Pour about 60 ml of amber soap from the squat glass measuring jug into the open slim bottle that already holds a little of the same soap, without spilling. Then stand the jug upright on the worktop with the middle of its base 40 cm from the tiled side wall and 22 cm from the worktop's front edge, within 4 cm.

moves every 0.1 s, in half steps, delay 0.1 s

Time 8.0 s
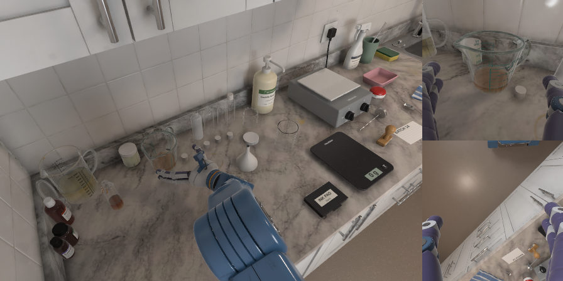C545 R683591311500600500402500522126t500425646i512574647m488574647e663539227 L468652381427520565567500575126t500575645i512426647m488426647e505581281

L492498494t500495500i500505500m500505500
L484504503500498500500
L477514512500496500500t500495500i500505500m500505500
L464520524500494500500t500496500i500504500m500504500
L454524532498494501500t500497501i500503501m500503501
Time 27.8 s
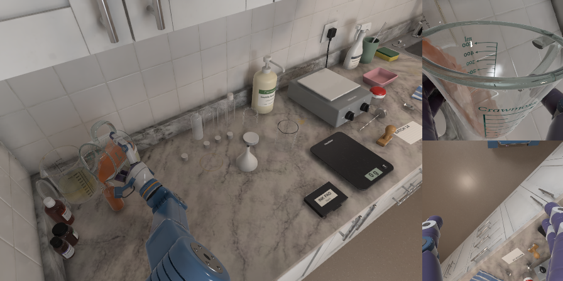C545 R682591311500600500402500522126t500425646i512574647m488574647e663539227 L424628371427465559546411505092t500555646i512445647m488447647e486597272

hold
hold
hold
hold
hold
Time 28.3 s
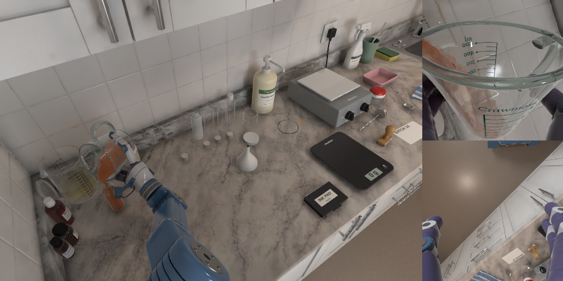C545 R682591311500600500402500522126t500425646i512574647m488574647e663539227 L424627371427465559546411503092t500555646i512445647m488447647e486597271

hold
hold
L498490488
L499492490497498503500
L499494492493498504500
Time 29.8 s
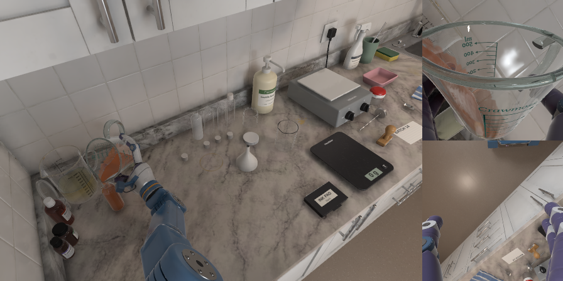C545 R682591311500600500402500522126t500425646i512574647m488574647e663539227 L425634374430477568556423531092t500555646i512445647m488447647e484597268

L499492490493500504500
L497490490495500504500
hold
hold
hold
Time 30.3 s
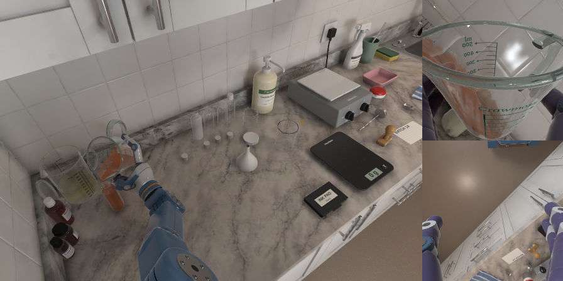C545 R682591311500600500402500522126t500425646i512574647m488574647e663539227 L425635375431480570558427536092t500555646i512445647m488447647e483597267

hold
hold
hold
hold
hold
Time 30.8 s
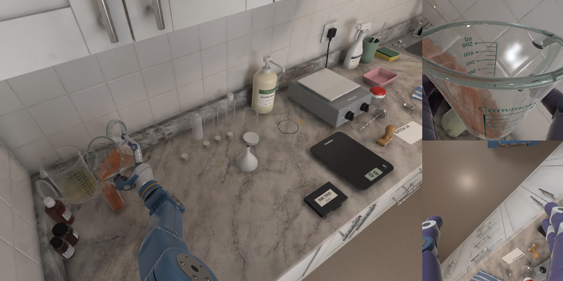C545 R682591311500600500402500522126t500425646i512574647m488574647e663539227 L425635374431480570558427536092t500555646i512445647m488447647e483597267

hold
hold
hold
hold
hold
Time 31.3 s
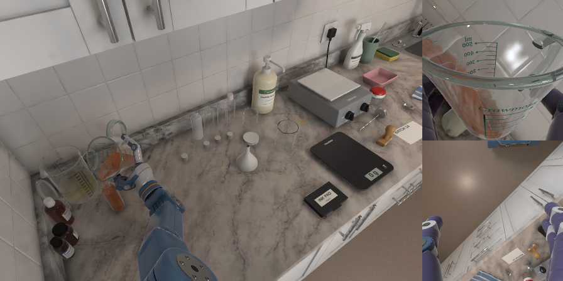C545 R682591311500600500402500522126t500425646i512574647m488574647e663539227 L425635374431480570558427536092t500555646i512445647m488447647e483597267

hold
L498488488500498500500
hold
hold
hold
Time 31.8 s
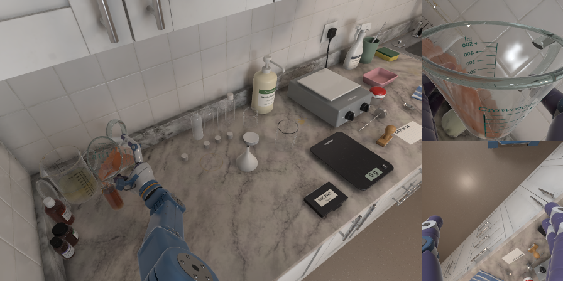C545 R682591311500600500402500522126t500425646i512574647m488574647e663539227 L425635374431480569557426536092t500555646i512445647m488447647e483597267

hold
hold
hold
hold
hold
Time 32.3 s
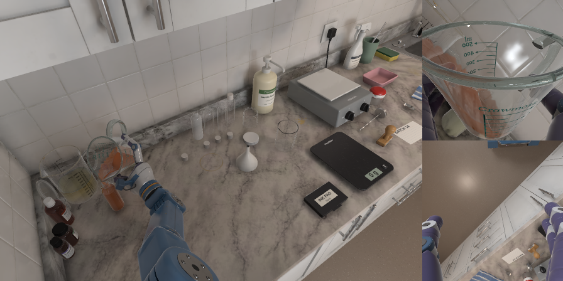C545 R682591311500600500402500522126t500425646i512574647m488574647e663539227 L425635374431480569557426536092t500555646i512445647m488447647e483597268

hold
hold
hold
hold
hold
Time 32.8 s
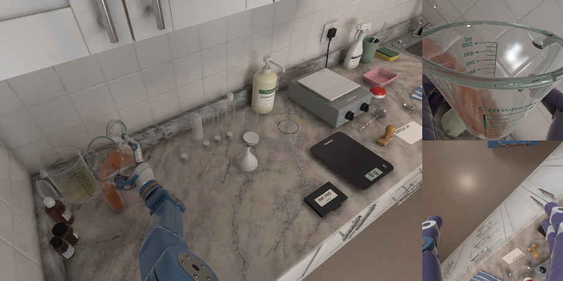C545 R682591311500600500402500522126t500425646i512574647m488574647e663539227 L425635374431480569557426536092t500555646i512445647m488447647e483597268

hold
hold
hold
hold
hold
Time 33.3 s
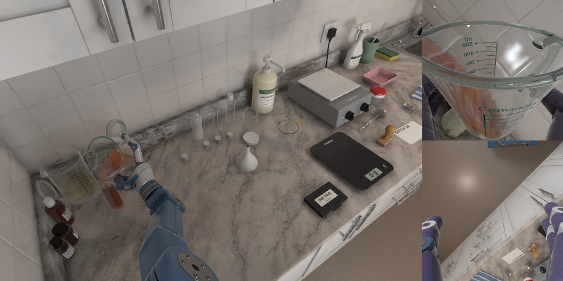C545 R682591311500600500402500522126t500425646i512574647m488574647e663539227 L425635374431480569557426536092t500555646i512445647m488447647e483597268

hold
hold
hold
hold
hold
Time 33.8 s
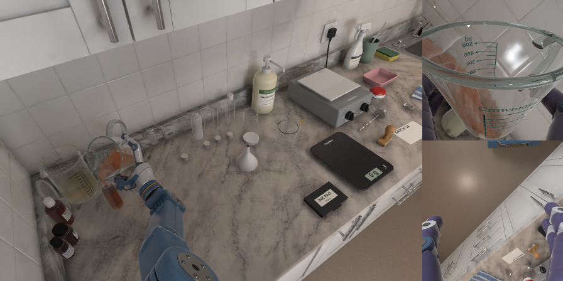C545 R682591311500600500402500522126t500425646i512574647m488574647e663539227 L425635374431480569557426536092t500555646i512445647m488447647e483597267

hold
L499490490494500502500
L502490493489500504500
L506490494483498506500
L510490492479498507500
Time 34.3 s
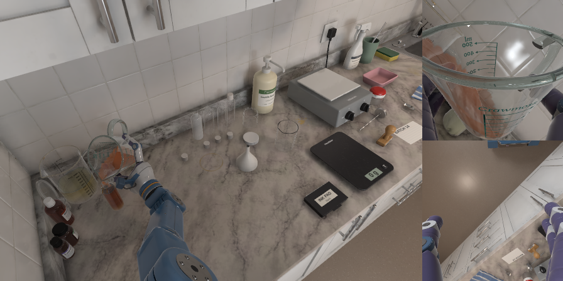C545 R682591311500600500402500522126t500425646i512574647m488574647e663539227 L426635375431482570558428538092t500555646i512445647m488447647e483596267

L518490490473496509500
L525492488470496510500
L536494482468494511500
L542496474468494511500
L551498464468492511500
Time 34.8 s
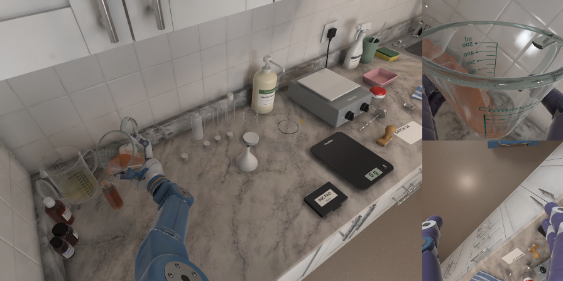C545 R682591311500600500402500522126t500425646i512574647m488574647e663539227 L432636376430494571561444556092t500555646i512445647m488447647e481593263

L557498456469490508500
L567502449469488508500
L572504443469488508500
L577508439471486507500
L576508437473486507500
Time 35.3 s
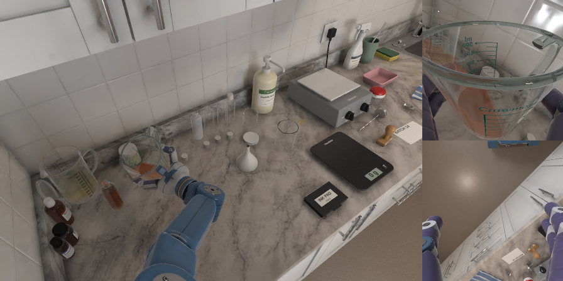C545 R682591311500600500402500522126t500425646i512574647m488574647e663539227 L450639368424509564559468574092t500555646i512445647m488448647e480589259

L576512435475486506500
L574514436478486505500
L576518435480486504500
L576522437482486504500
L576528437484486503500
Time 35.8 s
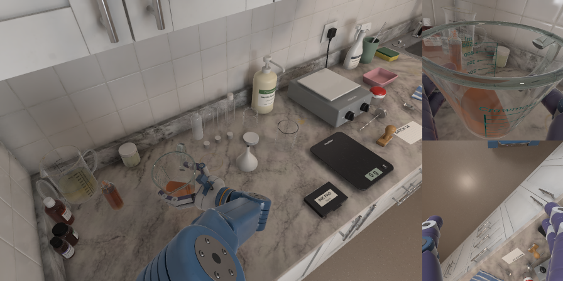C545 R682591311500600500402500522126t500425646i512574647m488574647e663539227 L472644354417519552551487585092t500555646i512445647m488448647e492576267

L571534441487488504500
L557538450489490504500
L541540459492492501500
L521534474496494499500
L508526485
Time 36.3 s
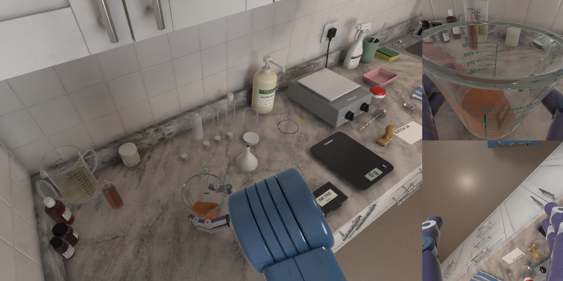C545 R683591311500600500402500522126t500425646i512574647m488574647e663539227 L490654342412522542543499590092t500555646i512445647m488448647e517569281

L499518492
L498514494
L496508495
L498504492
hold
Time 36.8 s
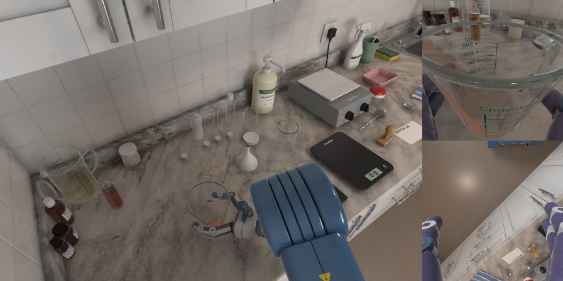C545 R682591311500600500402500522126t500425646i512574647m488574647e663539227 L491660341412523541542500591092t500555646i512445647m488448647e523572285

hold
L496496495
hold
hold
hold
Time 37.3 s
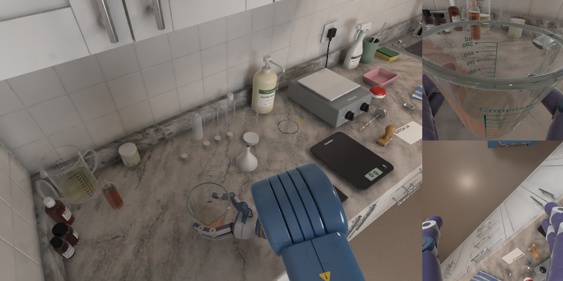C545 R682591311500600500402500522126t500425646i512574647m488574647e663539227 L491661341412523541542500591092t500555646i512445647m488448647e523572285

hold
hold
Lt500473499i500525500m500523499
Lt500490501i500510501m500509501
Lt500501500i500499500m500499500
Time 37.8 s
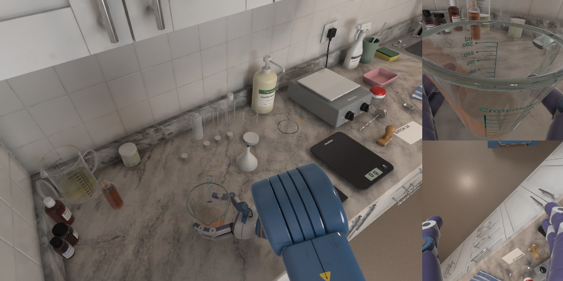C545 R682591311500600500402500522126t500425646i512574647m488574647e663539227 L491661341412523541542500591092t500555646i512445647m488448647e523572286

Lt500503500i500497500m500497500
L496496495t500504500i500495500m500495500
Lt500511500i500487500m500487500
Li500490500m500489500
Lt500506500i500496500
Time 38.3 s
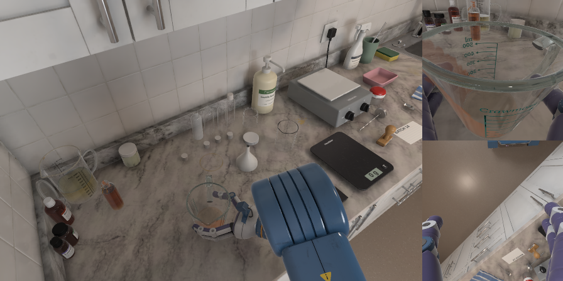C545 R683591311500600500402500522126t500425646i512574647m488574647e663539227 L491660341412523541542499591105t500562646i512438647m488441647e523572285

Lm500498500
Li500502500
Lt500503500i500497500m500497500
L507496489t500508500i500492500m500493500
L520496483499498503500t500507500
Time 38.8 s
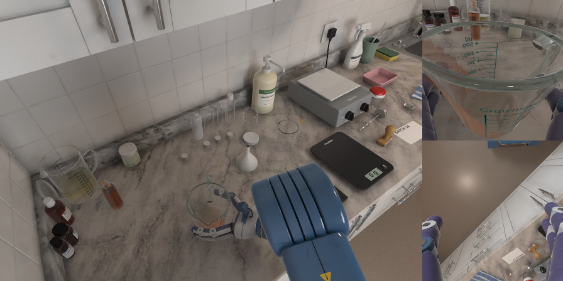C545 R682591311500600500402500522126t500425646i512574647m488574647e663539227 L491661341412523541542499591118t500568646i512433647m488433647e523572285

L538492475m500496500
L553488468
L562482465
L562482465501498502500
L553486468
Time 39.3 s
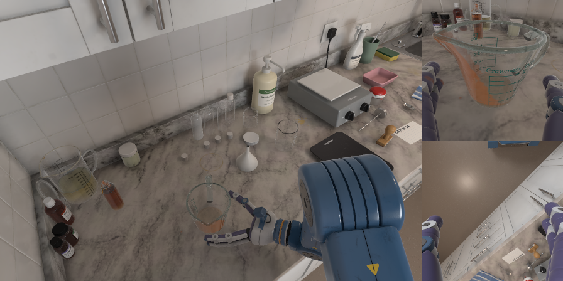C545 R682591311500600500402500522126t500425646i512574647m488574647e663539227 L503659335411522540541500591126t500575646i512426647m488426647e540568286

L546490472
L534492481502498499500
L525496486
L513498489500498500500
hold
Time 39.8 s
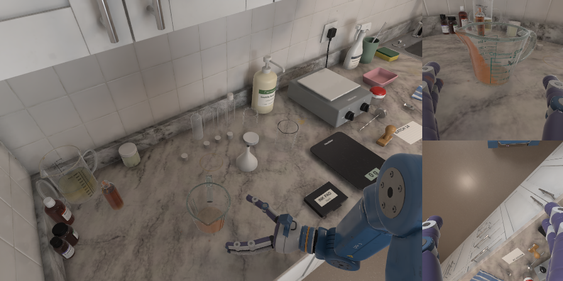C545 R683591311500600500402500522126t500425646i512574647m488574647e663539227 L514656330410521539540499592126t500575646i512426647m488426647e561565283

hold
hold
hold
hold
L497500499
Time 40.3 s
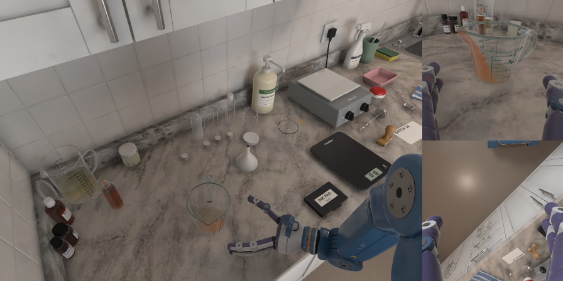C545 R682591311500600500402500522126t500425646i512574647m488574647e663539227 L515656329410521539540500592126t500575646i512426647m488426647e563565283

hold
hold
hold
hold
hold
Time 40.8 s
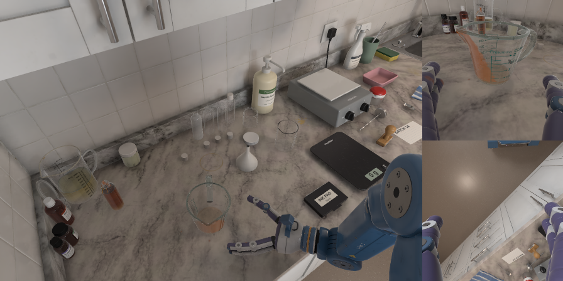C545 R682591311500600500402500522126t500425646i512574647m488574647e663539227 L514657330410521539540500592126t500575646i512426647m488426647e562565283

hold
hold
hold
hold
hold
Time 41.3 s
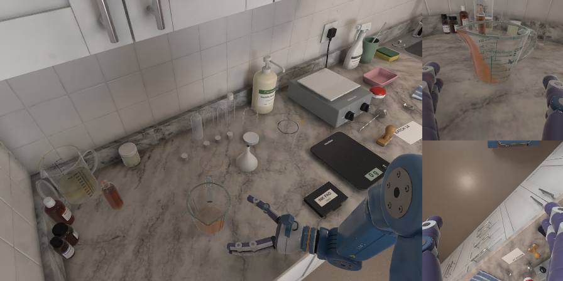C545 R682591311500600500402500522126t500425646i512574647m488574647e663539227 L514657330410521539540500592126t500575646i512426647m488426647e562565283

hold
hold
hold
hold
hold
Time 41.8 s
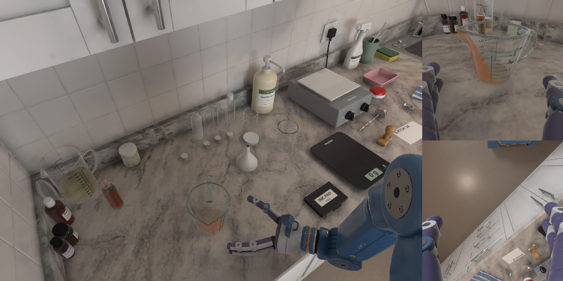C545 R682591311500600500402500522126t500425646i512574647m488574647e663539227 L514657329410521539540500592126t500575646i512426647m488426647e562565283

hold
hold
hold
hold
hold
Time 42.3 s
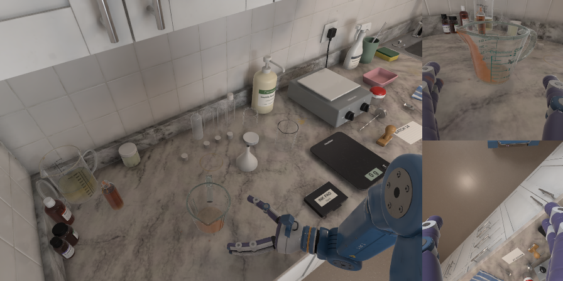C545 R683591311500600500402500522126t500425646i512574647m488574647e663539227 L514657329410521539540500592126t500575646i512426647m488426647e562565283

done
